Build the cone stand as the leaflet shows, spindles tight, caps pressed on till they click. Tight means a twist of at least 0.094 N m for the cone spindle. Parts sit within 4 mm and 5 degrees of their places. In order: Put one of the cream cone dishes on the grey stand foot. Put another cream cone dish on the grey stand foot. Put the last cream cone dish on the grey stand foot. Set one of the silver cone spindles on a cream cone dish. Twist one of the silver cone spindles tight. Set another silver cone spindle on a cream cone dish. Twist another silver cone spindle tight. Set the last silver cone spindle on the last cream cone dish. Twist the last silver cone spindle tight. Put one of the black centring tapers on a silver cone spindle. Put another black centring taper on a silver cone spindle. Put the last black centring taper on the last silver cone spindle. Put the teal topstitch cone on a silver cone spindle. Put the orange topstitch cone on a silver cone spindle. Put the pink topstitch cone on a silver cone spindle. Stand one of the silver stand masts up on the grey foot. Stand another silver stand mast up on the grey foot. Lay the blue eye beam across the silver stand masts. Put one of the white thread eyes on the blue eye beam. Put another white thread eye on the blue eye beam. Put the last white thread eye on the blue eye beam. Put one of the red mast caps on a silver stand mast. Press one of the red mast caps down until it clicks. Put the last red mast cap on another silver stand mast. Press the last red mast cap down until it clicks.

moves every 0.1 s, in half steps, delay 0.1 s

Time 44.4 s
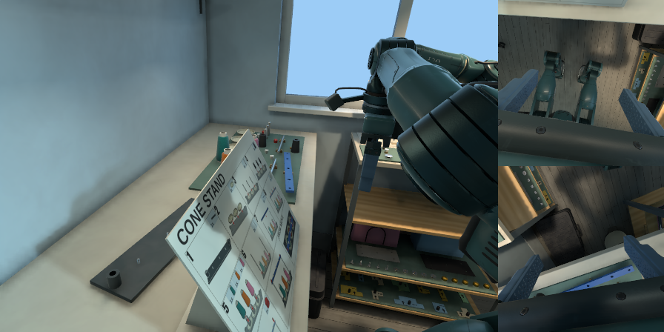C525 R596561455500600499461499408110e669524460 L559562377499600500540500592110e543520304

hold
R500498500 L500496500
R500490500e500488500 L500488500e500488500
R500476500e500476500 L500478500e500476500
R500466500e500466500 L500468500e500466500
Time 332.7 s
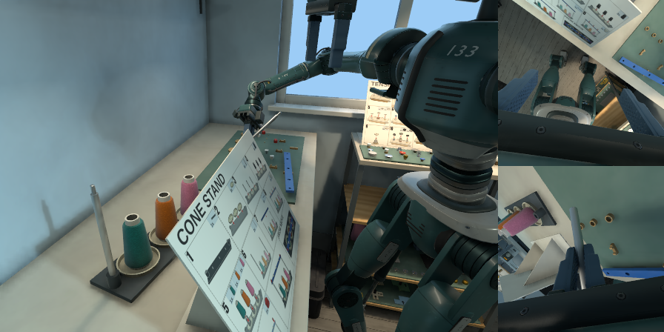C525 R498587481484571431553565554010e577522534 L534512395499600500486500599110e558470325

R460496432492540464500e450506480
R460498432490540463500e447504477
R457498433490540463500e450512474
R460502432490540463500e448514470
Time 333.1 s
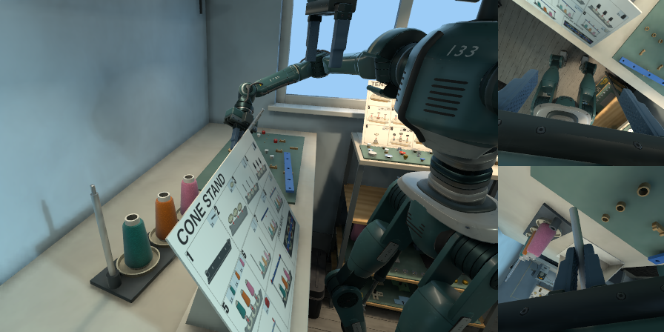C525 R489586467484571431582549531010e566524530 L534512395499600500486500599110e558470325

R458504431492540464500
R456504430492540464500
R453502427492540464500
R452506420492538464500
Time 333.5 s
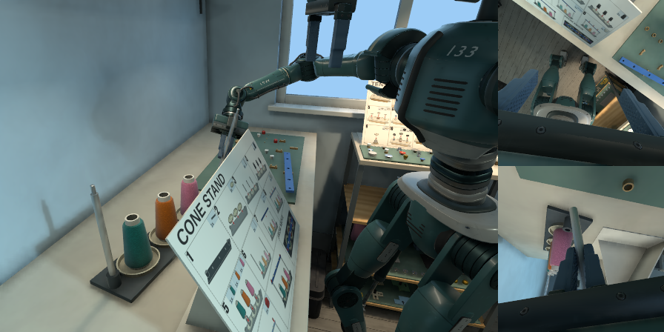C525 R481587454483571431596528506010e555526523 L534512395499600500486500599110e558470325

R450506419492534468500
R460506432493528475500
R473502453497520483500
R486500476
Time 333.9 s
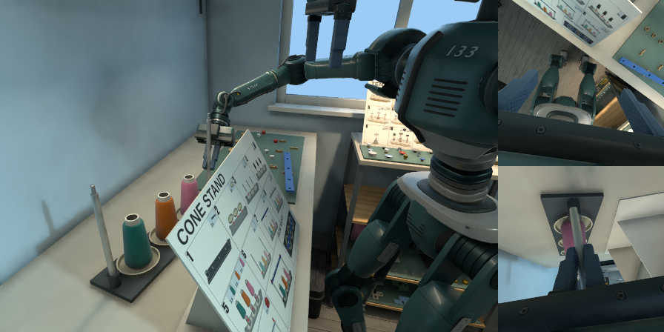C525 R471588436484571431598503479010e542528511 L533512395499600500486500599110e558470325

R496500494499502497500
hold
hold
R498500490497500501500
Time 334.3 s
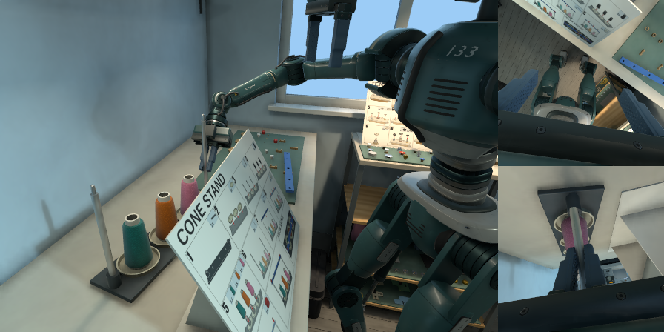C525 R470588435484571431597500477010e540528509 L534512395499600500486500599110e558470325

R494500478
R493500475497500501500
R495500482497500501500
R498506490
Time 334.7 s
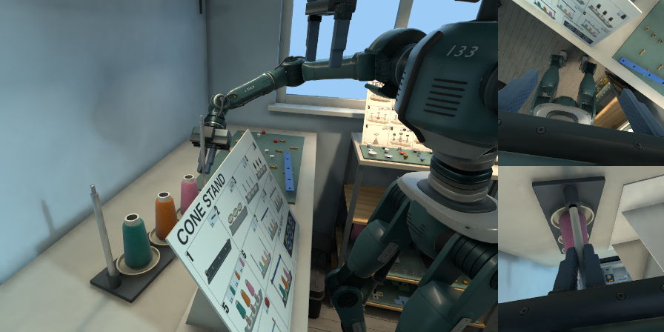C525 R469588431483570430597500477010e539529507 L534512395499600500486500599110e558470325

R500512496498500499500
R498514499
R500518500
R500526500
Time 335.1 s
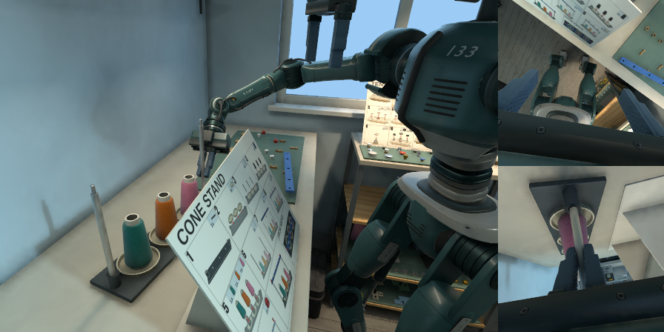C525 R468591430484569429597500477010e538530505 L534512395499600500486500599110e558470325

R502536501
R502532501
R502524501
hold
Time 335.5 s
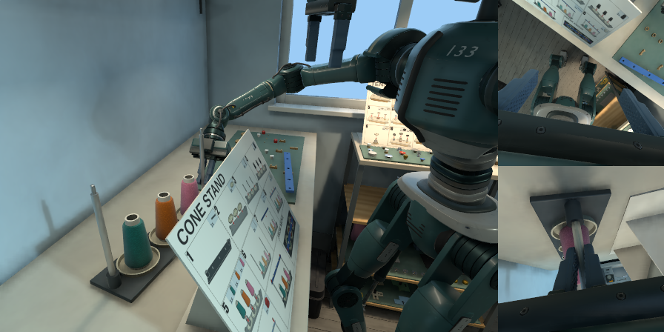C525 R468597430483569429597500477010e538534504 L534512395499600500486500599110e558470325

hold
hold
R501502503501500498515
hold
R502500501
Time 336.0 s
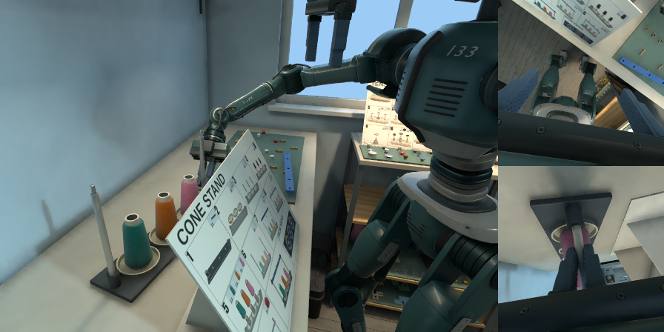C525 R468598430483569429597500477012e538535503 L534512395499600500486500599110e558470325

hold
hold
hold
R503486517
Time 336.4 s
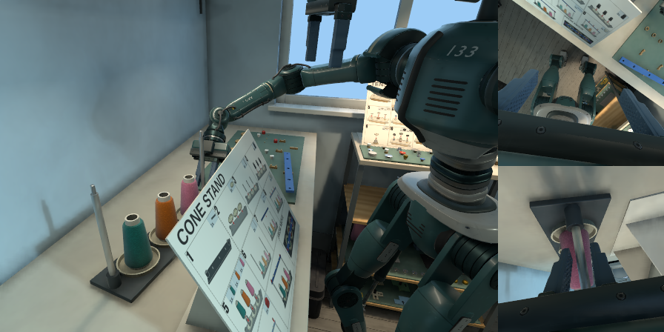C525 R468598430484569429597499477025e538535504 L534512395499600500486500599110e558470325

R510470533502500501520
R527466553507500499500
R547474567512498497500
R565492570519496495500
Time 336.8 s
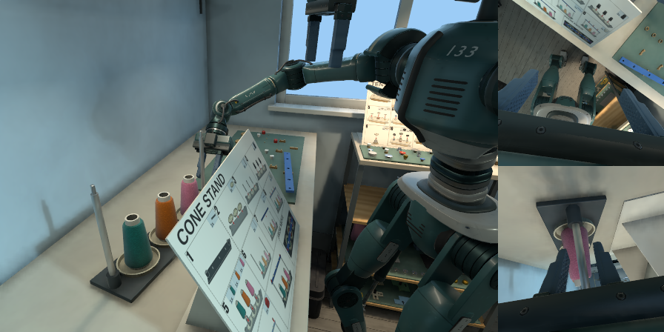C525 R471594436484571431597500477038e541531509 L534512395499600500486500599110e558470325

R578508567524494495500
R582516567527494494500
R584516568529496493500
R584516568529496493500
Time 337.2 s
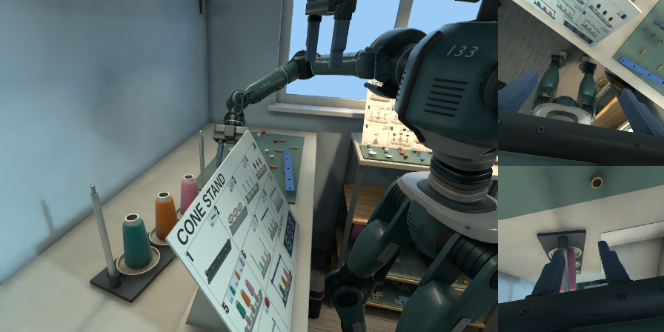C525 R487594451488581443598500480045e552524521 L534512395500600500486500599110e558470325

R583516569528494495500
R583516569528494495500
R582516567528496495500
R584516568529496493500
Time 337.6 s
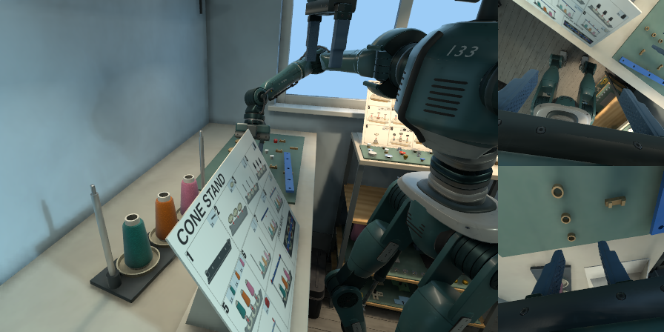C525 R505597465493592461599501483045e564520529 L534512395500600500486500599110e558470325

R583514569528496495500
R583514569530494496500
R581514569528494495500
R578514565528496495500
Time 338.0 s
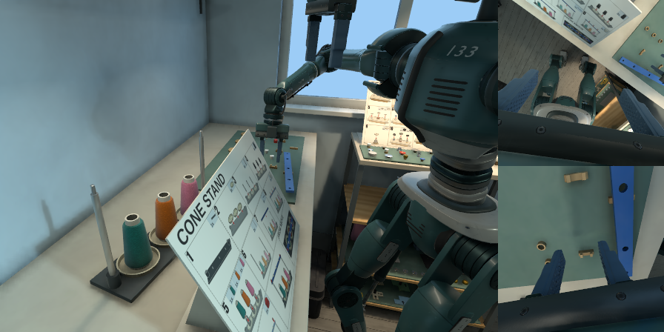C525 R523601480497598481599501486045e578519535 L534512395500600500486500599110e558470325

R570514559526496496500
R550520540517498497500
R526524520509498500500
R509516509
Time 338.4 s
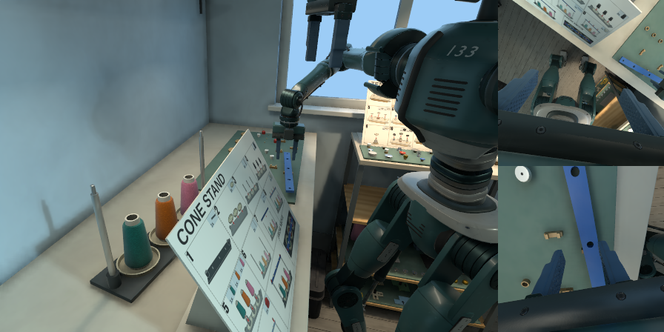C525 R537604492500600499599500489045e589518537 L534512395499600500486500599110e558470325

R501506503501500498500
hold
R501500498
R501502498
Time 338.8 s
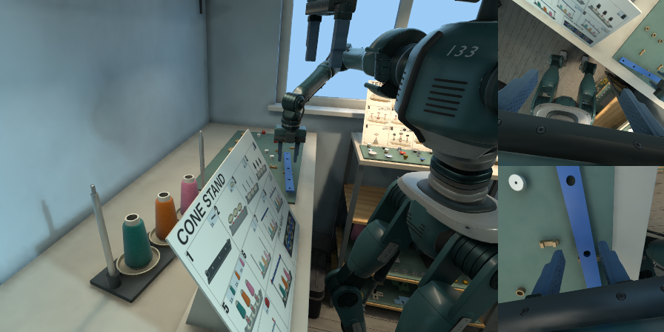C525 R538606493500600500599500489045e589518537 L534512395499600500486500599110e558470325

R505516498
R508532497500502500500
R508538497
R503532499
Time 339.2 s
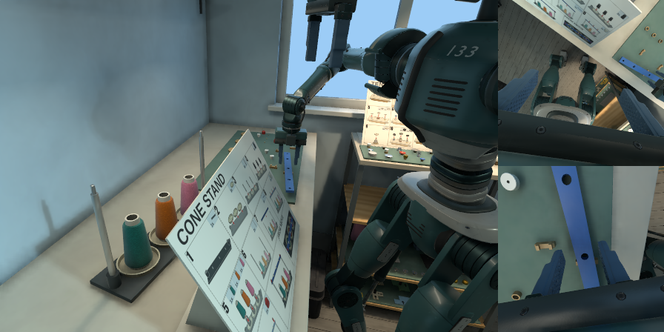C525 R539609493500600500599500489045e587518537 L534512395499600500486500599110e558470325

R501520498
hold
R500500500
R499498502499500502469
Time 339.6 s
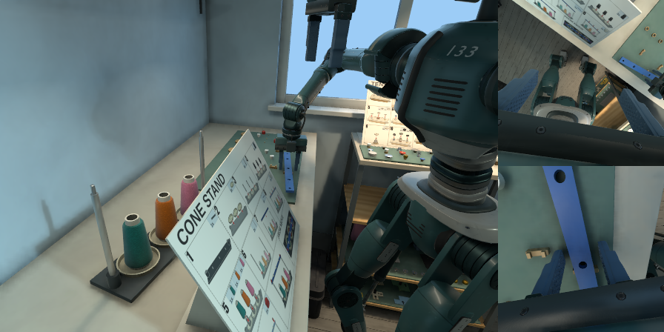C525 R540615492500600500599500488045e585519536 L534512395499600500486500599110e558470325

hold
R500500500500500500500
hold
hold
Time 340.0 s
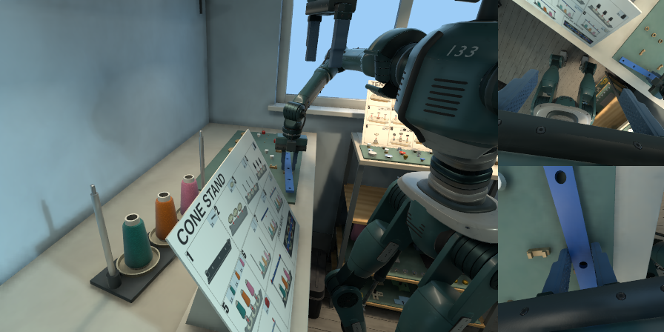C525 R540614493500600500599500488026e585519536 L534512395499600500486500599110e558470325

hold
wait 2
R500478500
R497452501
R491422505
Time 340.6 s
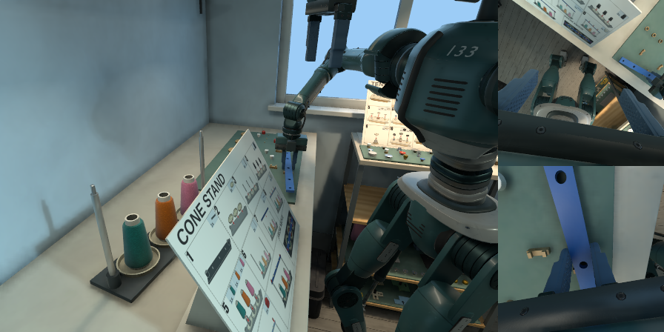C525 R540614493500600500599500488025e586519537 L534512395499600500486500599110e558470325

R483404508500502500500
R476398509e527500503
R469398506501504498500e511506500 Le500504500
R460400502501508498500
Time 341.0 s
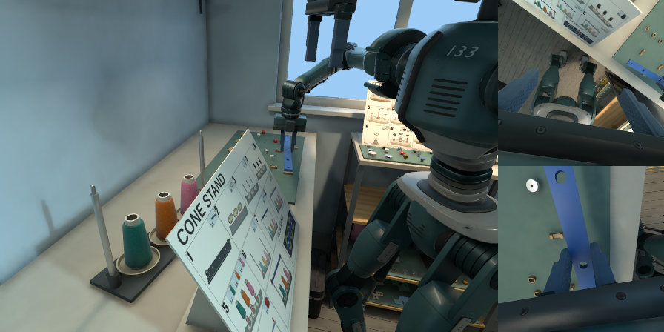C525 R537594494500600500599500488025e593517538 L534512395499600500486500599110e558470325

R451402498500512500500
R443412490500516500500
R435416484500518500500
R428426475501520498500e419480480
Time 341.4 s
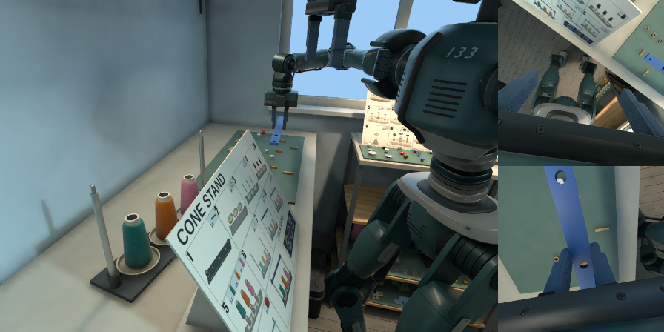C525 R527573494500600500598500480025e587517537 L534512395499600500486500599110e558470325

R421436467503522499500e414472473
R417446459502520501500
R414454451502518501500
R415464445500518500500
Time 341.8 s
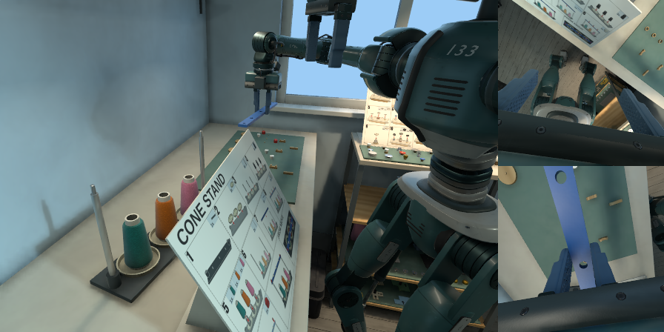C525 R513561488502600501594499467025e569512531 L534512395499600500486500599110e558470325

R416472439500518500500
R418480433500518500500
R420486428501516503500e422478429
R423492427501514503500e430482425
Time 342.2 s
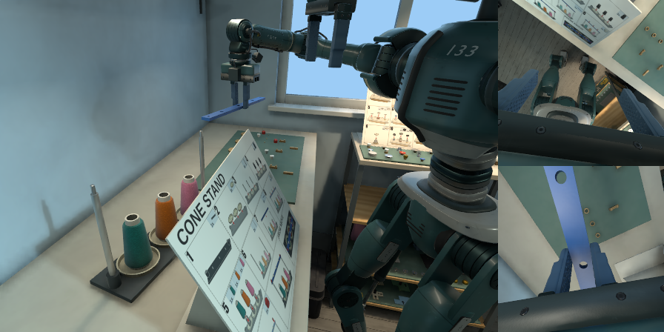C525 R492553474503600501588498453025e549508519 L534512395499600500486500599110e558470325

R425494423501514503500e433488418
R428500420500514500500e436492408
R431504419500512500500
R436508422502510501500
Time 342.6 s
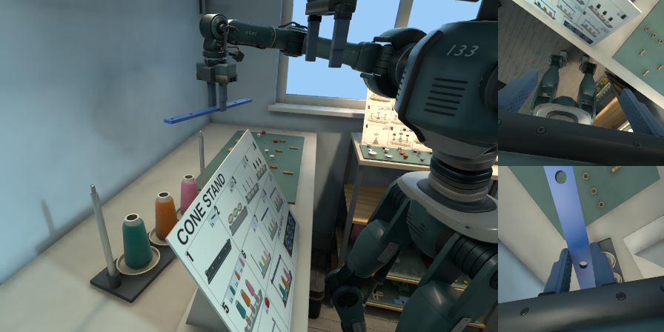C525 R476551458504600502582498443025e534505500 L534512395499600500486500599110e558470325

R444508425501510503500
R456506441499508502500
R469504460499506502500
R484504482
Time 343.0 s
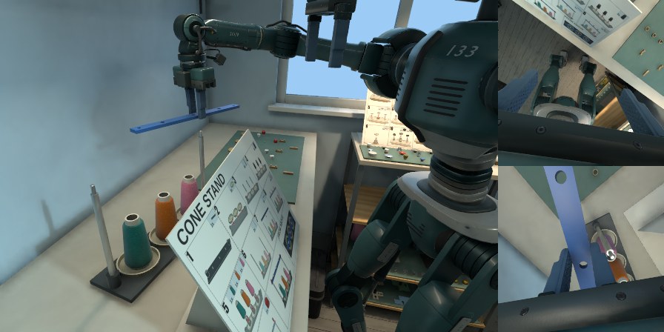C525 R465552443504600502578498438025e526505480 L533512395499600500486500599110e558470325

hold
hold
hold
R500498500 B500500501
